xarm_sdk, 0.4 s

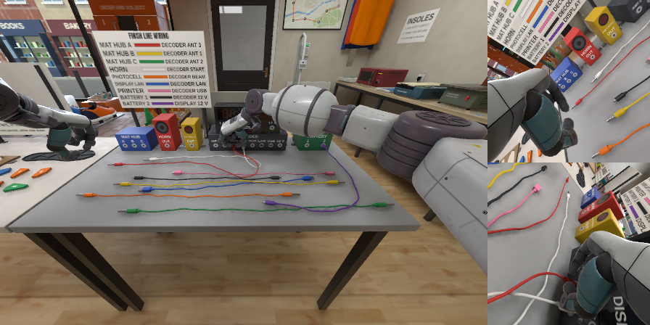R 954 46 43, 32 -6 -95, 15 99 -1, 7, tips 24 38 134, 26 77 136, 8 55 93. L 700 496 149, 10 26 -96, -100 1 -10, 5, tips 24 -40 133, 26 -77 135, 9 -54 93. Base. Head 0 33. Camera 268 0 397, 84 0 -55, 0 -100 0
right.set_servo_cartesian([954.4, 45.9, 42.8, -179.3, 19.0, 171.4])
right.set_gripper_position(52)
right.move_thumb(23.8, 38.2, 133.9)
right.move_index(26.3, 76.9, 135.7)
right.move_middle(8.1, 54.7, 92.9)
left.set_servo_cartesian([700.5, 496.4, 149.2, -174.2, 15.3, -88.8])
left.set_gripper_position(38)
left.move_thumb(24.2, -39.9, 133.0)
left.move_index(26.3, -77.1, 135.3)
left.move_middle(8.9, -53.9, 93.2)
base.move(0.0, 0.0, 0.0)
head.move(0.0, 33.1)

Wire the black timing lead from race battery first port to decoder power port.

right.set_servo_cartesian([948.7, 46.7, 85.1, -183.5, 28.9, 169.6])
right.set_gripper_position(47)
right.move_thumb(24.8, 39.3, 133.9)
right.move_index(26.2, 77.1, 135.6)
right.move_middle(8.0, 54.7, 93.1)
left.set_servo_cartesian([699.8, 496.3, 149.3, -174.2, 15.3, -88.8])
left.set_gripper_position(41)
left.move_thumb(24.2, -39.3, 133.2)
left.move_index(26.5, -76.8, 135.6)
left.move_middle(8.9, -54.0, 93.3)
base.move(0.0, 0.1, 0.0)
